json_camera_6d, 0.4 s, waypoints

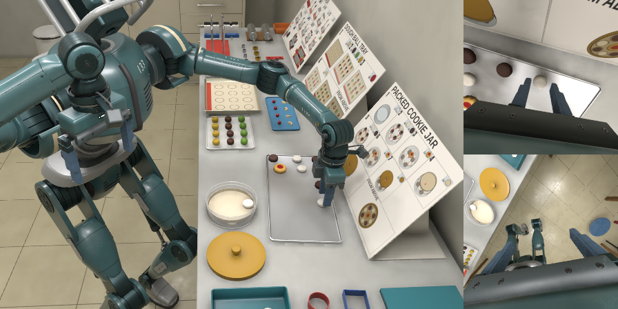R -240 10 796, -1 80 60, -60 48 -64, 110. L 255 113 1158, -1 79 61, 5 61 -79, 38. Base. Camera 821, 1 -80 -60
{"right": {"position": [-0.240, 0.010, 0.796], "rotation": [0.801, 0.370, -0.471, -0.599, 0.475, -0.645], "gripper": 0.110}, "left": {"position": [0.255, 0.113, 1.158], "rotation": [0.998, -0.022, 0.051, 0.054, 0.610, -0.790], "gripper": 0.038}, "base": [0.000, 0.000, 0.000]}

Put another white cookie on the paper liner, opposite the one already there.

{"right": {"position": [-0.240, 0.010, 0.796], "rotation": [0.801, 0.370, -0.471, -0.599, 0.475, -0.645], "gripper": 0.110}, "left": {"position": [0.254, 0.128, 1.169], "rotation": [0.999, -0.017, 0.047, 0.048, 0.606, -0.794], "gripper": 0.038}, "base": [0.000, 0.000, 0.000]}
